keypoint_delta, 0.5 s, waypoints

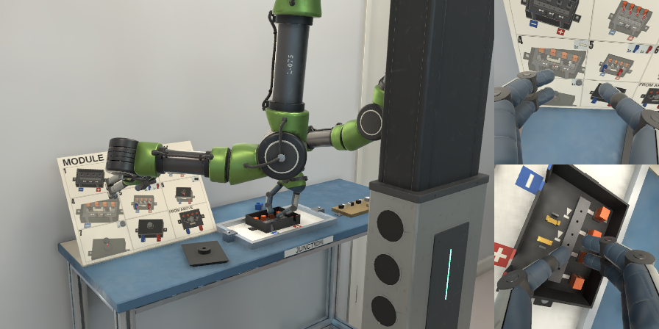R 94 534 1531, -48 86 -17, -84 -39 39, 13, tips 0 -16 145, 12 14 146, -12 15 145. L -313 374 1249, -47 58 67, 82 0 57, 50, tips 0 34 146, 12 -33 146, -12 -33 147. Base. Camera 1434, 0 24 97, 100 0 0

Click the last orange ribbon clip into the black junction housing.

R497505505489499517491495515t500500500i500500500m500500502 L499500502504501502497501497t500500500i500500500m500500500 B500500500
